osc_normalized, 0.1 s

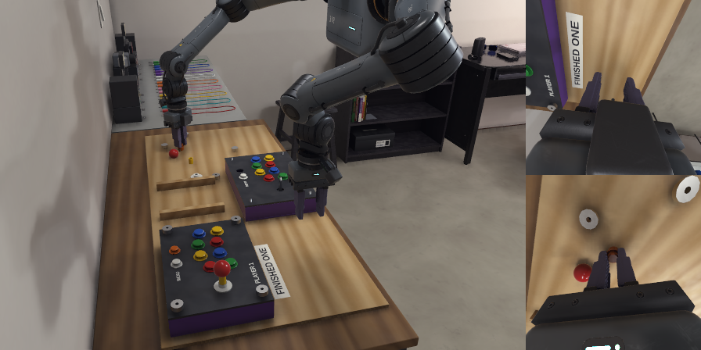R 507 -414 40, 0 0 -100, -76 -65 0, 17. L 268 298 142, 0 0 -100, -100 0 0, 40. Base. Camera 597 1168 720, -22 -86 -46, -97 25 0

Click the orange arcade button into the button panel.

[0.001, 0.003, 0.009, 0.000, 0.000, 0.000, 0.77, 0.000, 0.000, 0.000, 0.000, 0.000, 0.000, 0.15, 0.000, 0.000, 0.000]
